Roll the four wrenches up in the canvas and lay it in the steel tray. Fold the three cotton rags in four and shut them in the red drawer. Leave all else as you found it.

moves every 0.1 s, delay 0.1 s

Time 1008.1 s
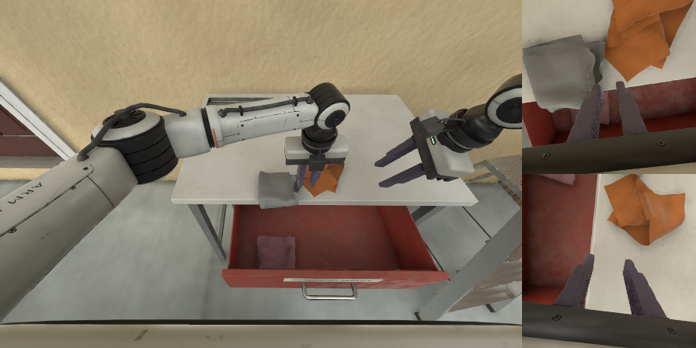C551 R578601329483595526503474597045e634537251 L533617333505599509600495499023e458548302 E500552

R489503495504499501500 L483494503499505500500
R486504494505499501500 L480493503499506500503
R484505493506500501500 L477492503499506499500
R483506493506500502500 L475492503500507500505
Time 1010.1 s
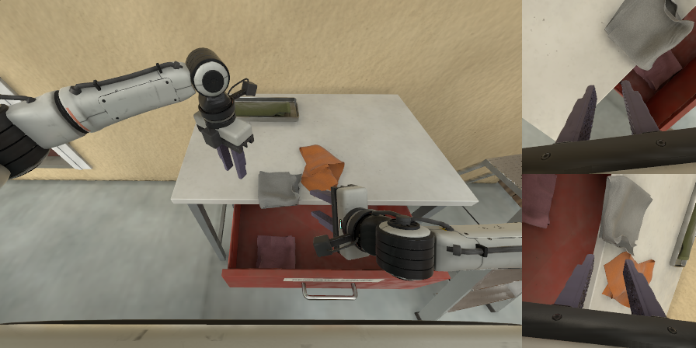C551 R535615317484571568490430571045e621559269 L482606337508600501577495436039e412544299 E500552

R481509498507500498500 L483500501501512500500e487494495
R482508498506501500500 L484500500501512499500e486496494
R483508498506502501500 L485500500501513499500
R484509499506503501500 L486500500501513500500
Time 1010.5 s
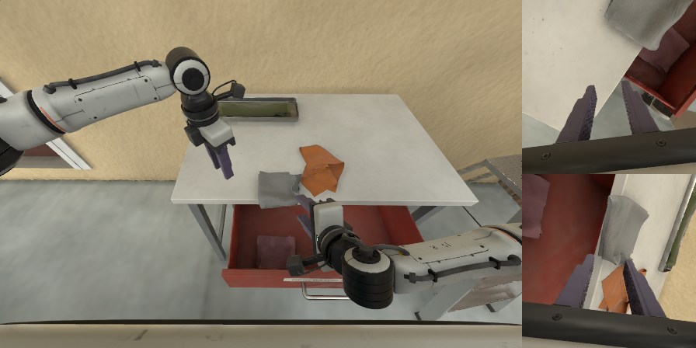C551 R526620316486563577488422562045e608572274 L474606337509600500561495421039e404543296 E500552

R484508499506502501500 L487500500501512499500
R484508498506502501500e480516504 L488500500501512499500
R486507499506502501500 L489500500501512499500
R489507500505502501500 L491500500501511499500
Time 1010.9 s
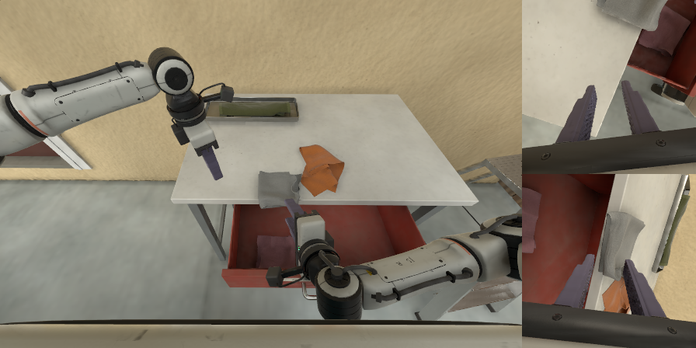C551 R519623315488555583492417554045e599580276 L468606337510600500544495410039e400543294 E500552

R492506500504501501500 L493500500501509500500
R494504500503500501500 L496500500501506500500
R496502500 L498500500500503500500
R499501500500500500500
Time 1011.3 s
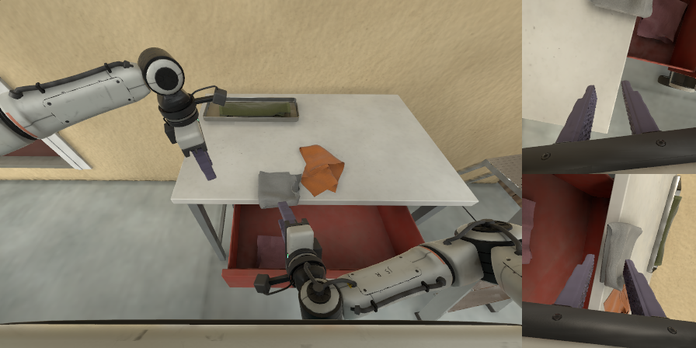C551 R515625315488550586494413550045e595583275 L466606337511599500533496406039e398543292 E500552

hold
hold
R500501502
R499502504
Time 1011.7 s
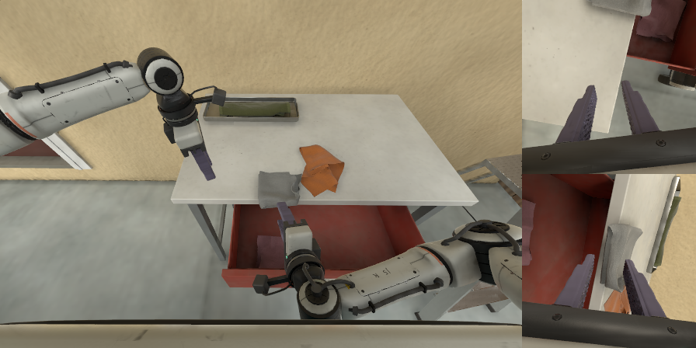C551 R515626316488550586494414550045e595583275 L466606337510599499533496406039e398543292 E500552

R499503506
R499504508
R499505509
R499505509500500500497
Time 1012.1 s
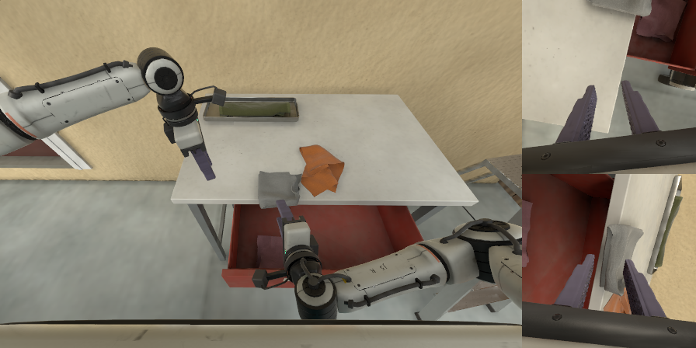C551 R515627319489550586494414550045e595583276 L466606337510599499533496406039e398543292 E500552

R499505509
R498505509
R498506510
R498506510500500500496
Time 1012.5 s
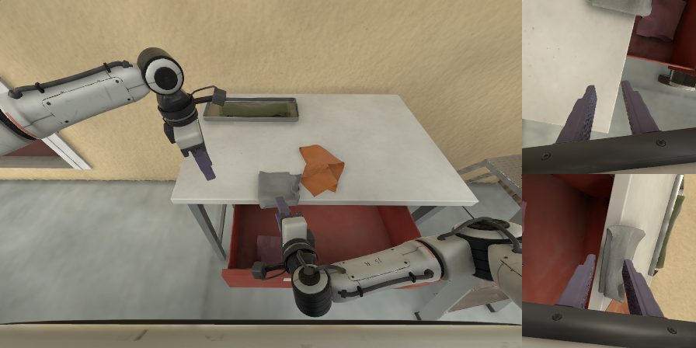C551 R514630323489550586494413550042e595582276 L466606337510599499533496406039e398543292 E500552

R499505509
R499503507500500500487
R499501506
R499498504500500500490e499496504
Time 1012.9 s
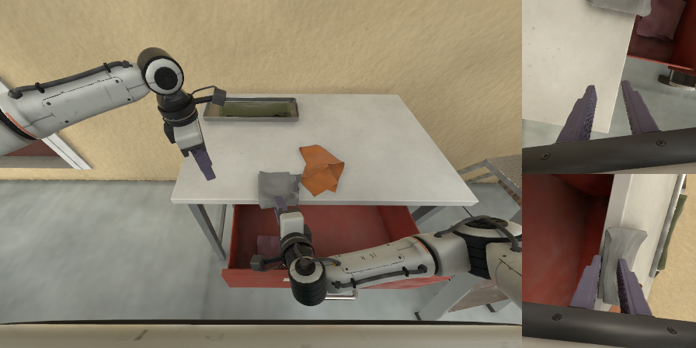C551 R514631327489550586494413550025e594582277 L466606337510599499533496406039e398543292 E500552

R500497502500500500490
R500498502500500500497
hold
R500499501
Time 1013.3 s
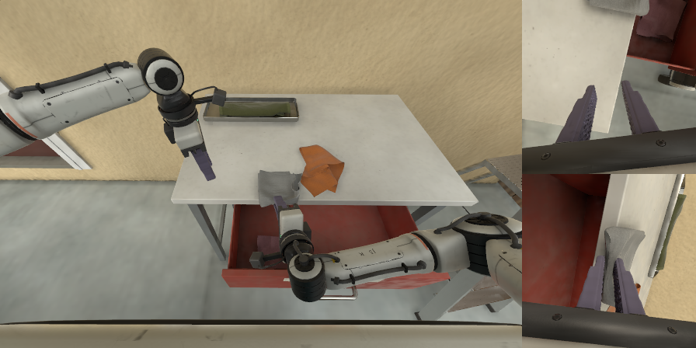C551 R514631328489550586494413550015e594581278 L466607337510599499533496406039e398543292 E500552

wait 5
R500500500500500500495
hold
hold
R500500500500500500504
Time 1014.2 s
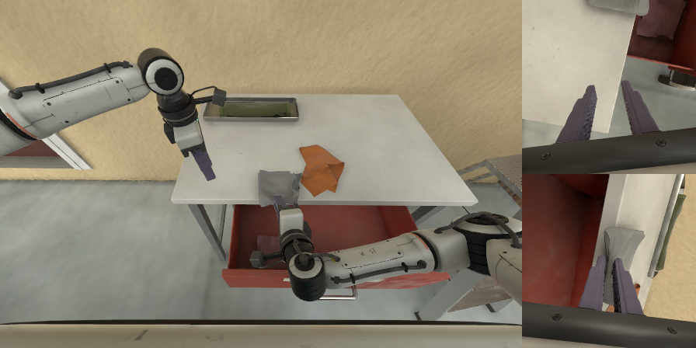C551 R514630328489550586494413550007e594581278 L466607337510599499533496406039e398543292 E500552

hold
hold
R500500501500500500490
hold
hold
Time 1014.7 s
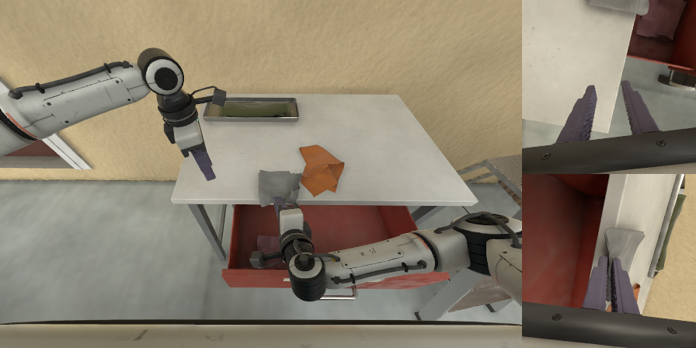C551 R513630328489550586494414550008e594581278 L466607337510599499533496406039e398543293 E500552

hold
hold
R500502501
hold
hold
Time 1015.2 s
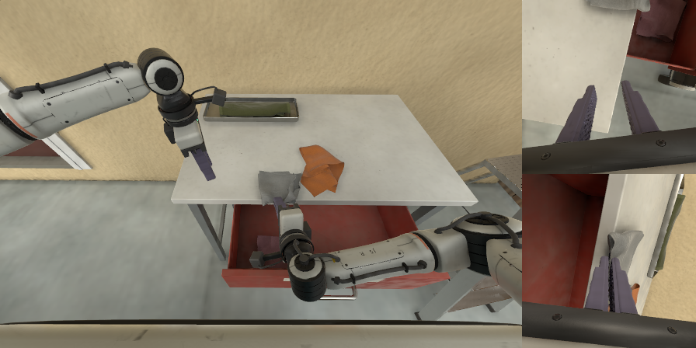C551 R513630327489550586494413549004e594581278 L466607337510599499533496406039e398543293 E500552

hold
R500501500
R500501498
R500501496
R500502494
R500501492
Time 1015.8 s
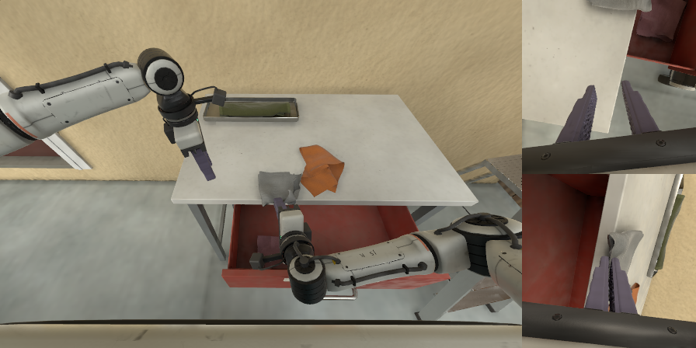C551 R513630326489550586494413549003e594582278 L466607337510599499533496406039e398543293 E500552

R500501491
R500501492
R499500493
R499500495
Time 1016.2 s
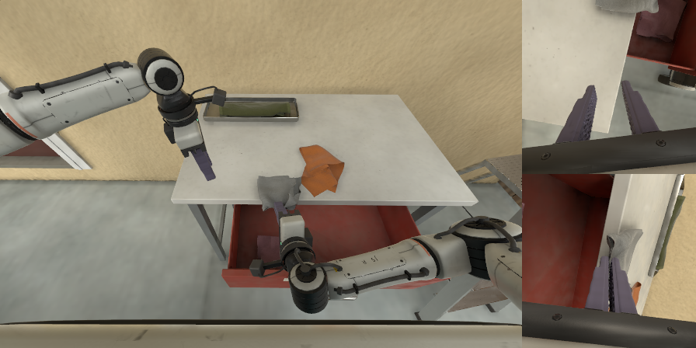C551 R514630323489550586494413550003e594583277 L466607337510599499533496406039e398543292 E500552

R500499497
hold
R500500499
hold
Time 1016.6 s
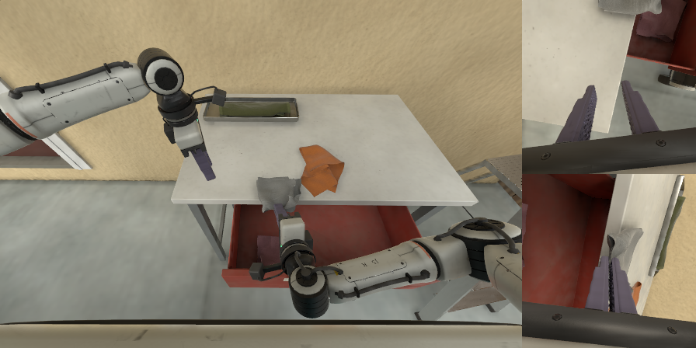C551 R513630322489550586494414550003e594583276 L466607337510599499533496406039e398543292 E500552

hold
hold
R501500501501500500510
R501500501501500500508
R501500500502500500500
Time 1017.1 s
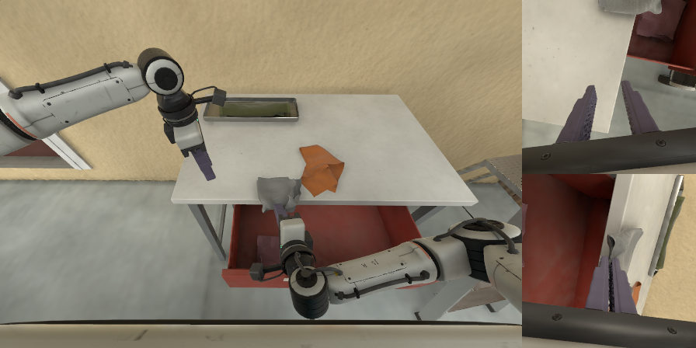C551 R514630322489549586494413549003e594583276 L466607337510599499533496406039e398543292 E500552

R500499500502500501516
R500499500502500501500
R500499501503500500532
R500502502
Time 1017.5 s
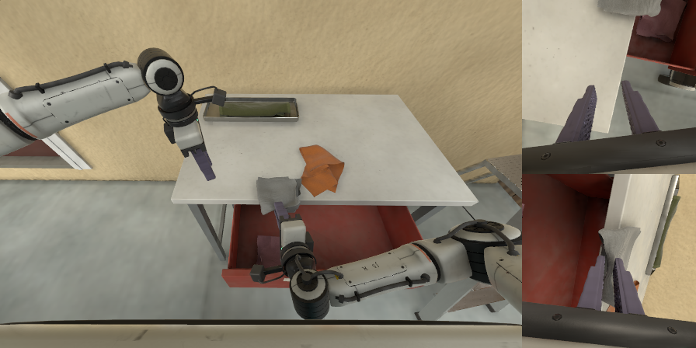C551 R514630322489547588494412546025e594584276 L466607337510599499533496406039e398543292 E500552

R499503503501500500527
R499504505
R500505506
R500505507
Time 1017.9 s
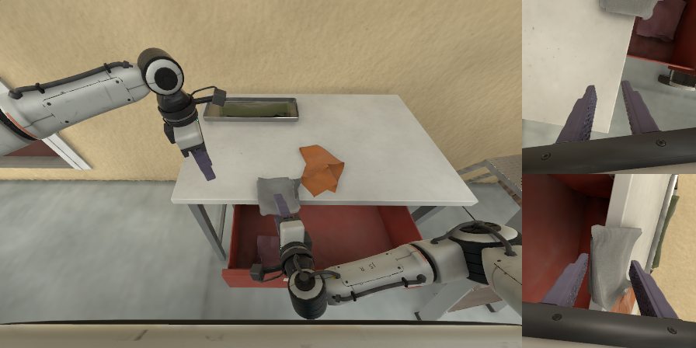C551 R513631324489545588494411545063e593584276 L466607337510599499533496406039e398543292 E500552

R500504508500500500503
R500503508e500496505
R500502508
R500501508
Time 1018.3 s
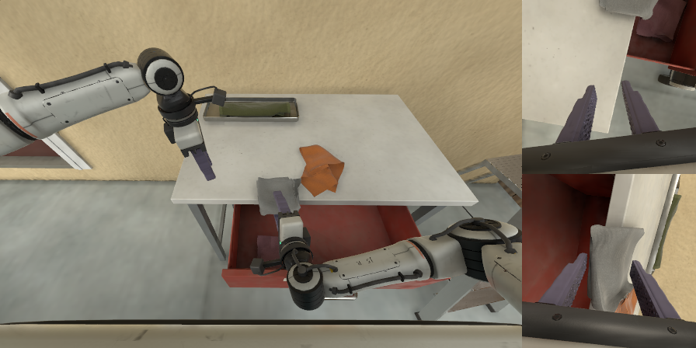C551 R513633327489545589494411545066e593583277 L466606337510599499533496406039e398543292 E500552

R500500507
R500500505
R500500504
hold
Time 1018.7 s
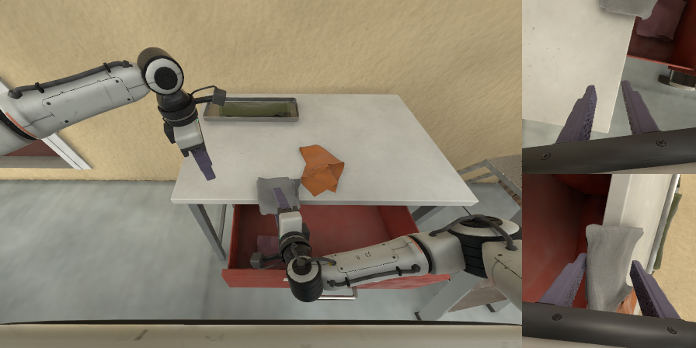C551 R513633330489545588494411545066e593582278 L466606337510599499533496406039e398543292 E500552

R500500501
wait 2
R500498499500500500496
R500495499500500500487
R501492499
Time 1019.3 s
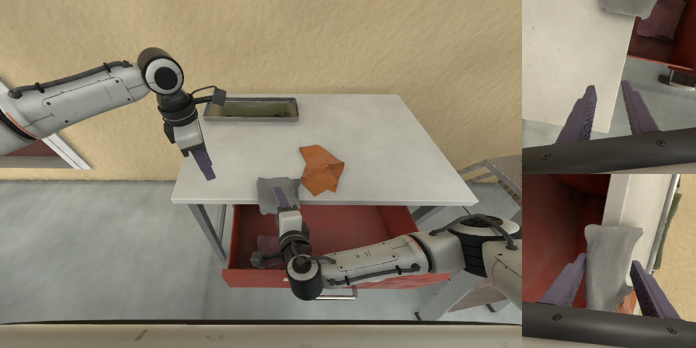C551 R513632330489545588494411545066e593582278 L466606337510599499533496406039e398543292 E500552

R501491499500500500479
R500491498
R500492498500500500495
R500494499
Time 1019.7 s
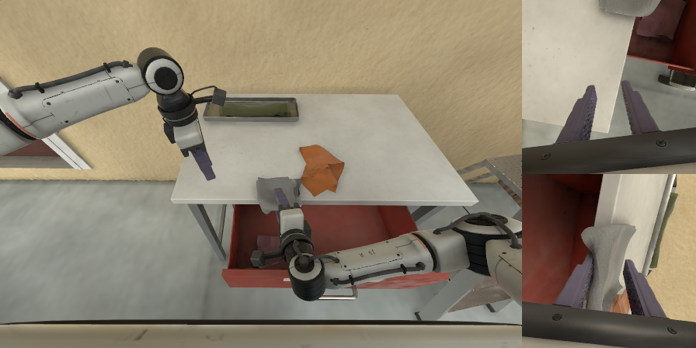C551 R513628329489545588494411545040e594581278 L466606337510599499533496406039e398543292 E500552

R500496499
hold
hold
hold
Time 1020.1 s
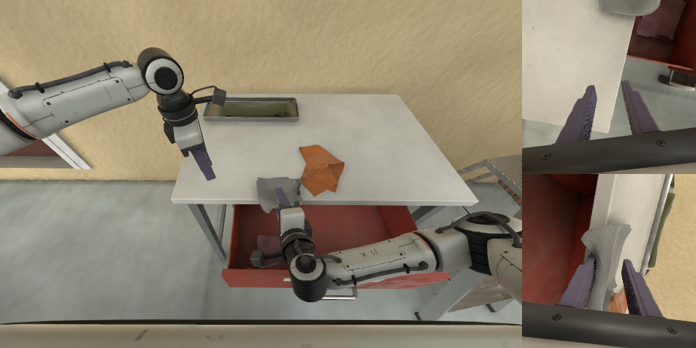C551 R514627329489545588494411545040e594581278 L466606337510599499533496406039e398543292 E500552

R500501499500500500493
R500503499500500500486
R500503498
R500503498500500500479
R500503498
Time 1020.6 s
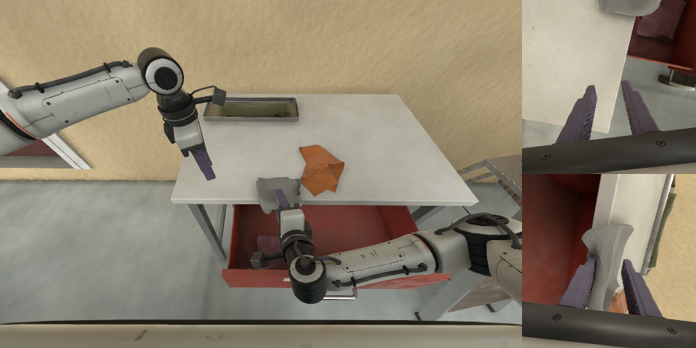C551 R514628328489545588494411545019e594582278 L466606337510599499533496406039e398543292 E500552

R500503498500500500493
R500503498
R501503499
hold
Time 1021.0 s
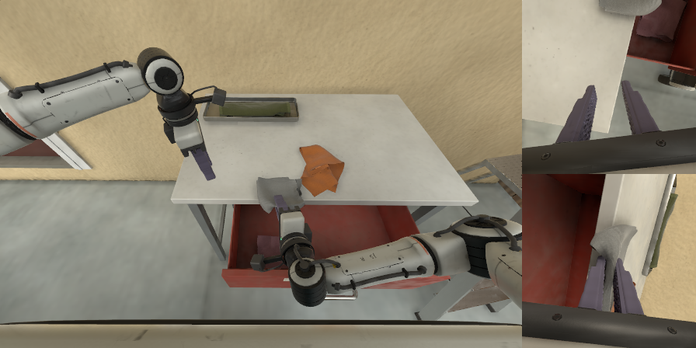C551 R514629327489545588494411545013e594582277 L466606337510599499533496406039e398543292 E500552

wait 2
R500501499500500500495
R500501499500500500494
R500501499500500500494
hold
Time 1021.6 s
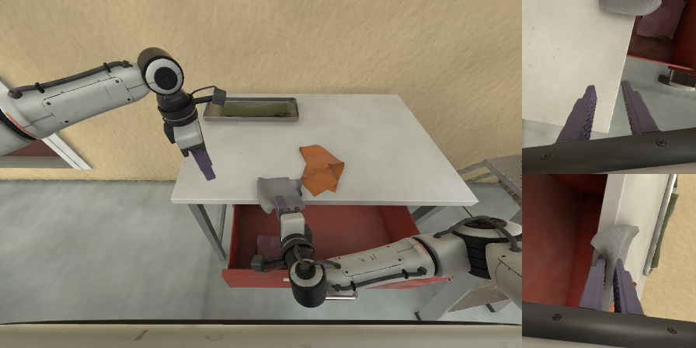C551 R514630327489545588494411545008e594582277 L466606337510599499533496406039e398543292 E500552

hold
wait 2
R500501500500500500490
hold
hold
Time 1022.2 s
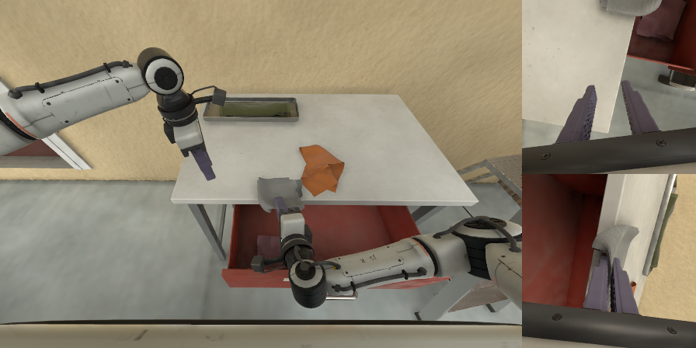C551 R514630327489545589494411545006e594582277 L466606337510599499533496406039e398543293 E500552

R500501500499500500500
hold
hold
hold
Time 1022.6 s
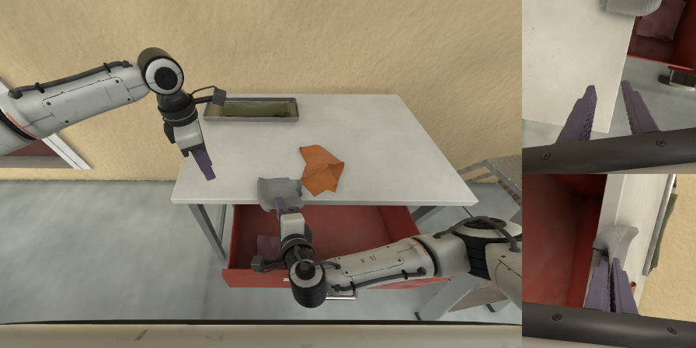C551 R514630327489545589494411545005e594582277 L466606337510599499533496406039e398543293 E500552

hold
R500498500497500500500
R500496501495500499500
R500492503493501499500e500490509
R500489504491501499500
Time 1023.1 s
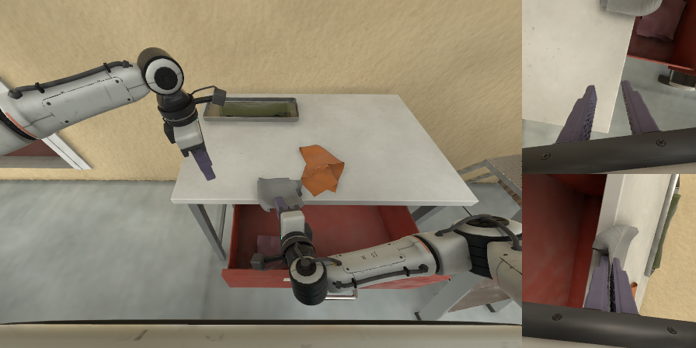C551 R514629327489549586493413549005e594580279 L466606337510599499533496406039e398543292 E500552

R500487504489501499500
R500487504489501499500
R499487504488502499500
R499487505488502499500
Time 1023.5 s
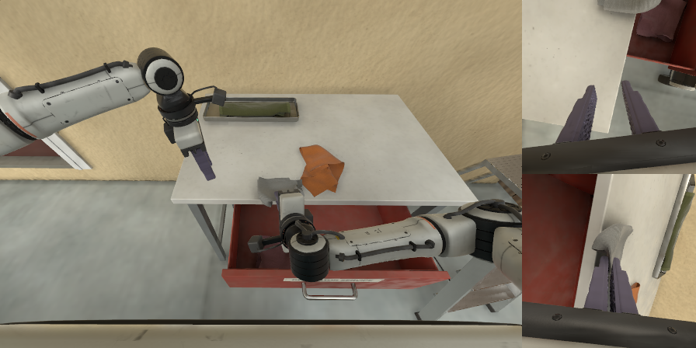C551 R514623329491563577493422562005e594575283 L466606337510599499533496406039e398543293 E500552

R500487505488502499500
R500487505488502499500
R500488505488502499500
R500488504487502499500
